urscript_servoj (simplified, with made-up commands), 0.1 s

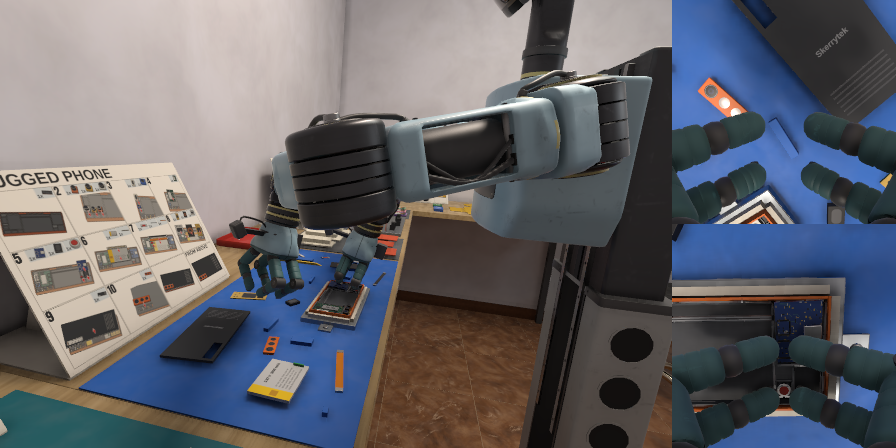R joints 85 28 -110 124 -122 77 14, 363 -52 20, 26 -1 -97, -2 -100 0, 5, tips 19 -10 109, 19 11 109, -19 11 109, -19 -11 109. L joints 76 35 -89 103 -116 94 32, 476 147 58, 15 21 -97, 81 -59 0, 20, tips 19 18 109, 19 -18 109, -19 -19 109, -19 19 109. Torso joints 655. Base. Camera 238 708 326, 20 -96 -21, -97 -21 6
right: servoj([1.4774, 0.4850, -1.9270, 2.1565, -2.1349, 1.3482, 0.2462])
right: rq_move(244)
right: set_thumb([0.019, -0.010, 0.109])
right: set_index([0.019, 0.011, 0.109])
right: set_middle([-0.019, 0.011, 0.109])
right: set_ring([-0.019, -0.011, 0.109])
left: servoj([1.3191, 0.6147, -1.5485, 1.8014, -2.0220, 1.6415, 0.5663])
left: rq_move(209)
left: set_thumb([0.019, 0.018, 0.109])
left: set_index([0.019, -0.018, 0.109])
left: set_middle([-0.019, -0.019, 0.109])
left: set_ring([-0.019, 0.019, 0.109])
set_torso([0.655])
set_base([0.000, 0.000, 0.0000])

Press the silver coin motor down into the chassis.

right: servoj([1.4780, 0.4847, -1.9263, 2.1557, -2.1334, 1.3484, 0.2455])
right: rq_move(255)
right: set_thumb([0.019, -0.005, 0.109])
right: set_index([0.019, 0.006, 0.109])
right: set_middle([-0.019, 0.006, 0.109])
right: set_ring([-0.019, -0.006, 0.109])
left: set_middle([-0.019, -0.019, 0.110])
set_base([0.000, 0.000, -0.0003])
